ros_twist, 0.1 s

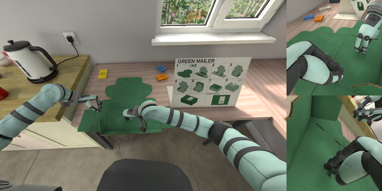R 388 120 847, 13 15 -98, 21 96 17, 0, tips 10 35 101, 19 39 104, 3 42 106. L 388 264 923, -35 -43 -83, -81 58 4, 0, tips 12 -34 104, 18 -41 105, 3 -41 105. Base. Head 4 46. Camera 116 8 1406, 63 5 -78, 7 -100 0

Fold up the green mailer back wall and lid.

right_twist: {linear: {x: -0.158, y: -0.046, z: -0.007}, angular: {x: 0.29, y: 0.23, z: 0.32}}
right_gripper: {position: 0.000}
right_thumb: {thumb_x: 0.000, thumb_y: 0.000, thumb_z: 0.000}
right_index: {index_x: 0.000, index_y: 0.000, index_z: 0.000}
right_middle: {middle_x: 0.000, middle_y: 0.000, middle_z: 0.000}
left_twist: {linear: {x: 0.106, y: 0.145, z: -0.055}, angular: {x: -0.07, y: 0.02, z: 0.65}}
left_gripper: {position: 0.000}
left_thumb: {thumb_x: 0.000, thumb_y: 0.000, thumb_z: 0.000}
left_index: {index_x: 0.000, index_y: 0.000, index_z: 0.000}
left_middle: {middle_x: 0.000, middle_y: 0.000, middle_z: 0.000}
cmd_vel: {linear: {x: 0.000, y: 0.000}, angular: {z: 0.00}}
head: {pan: 0.00, tilt: 0.00}
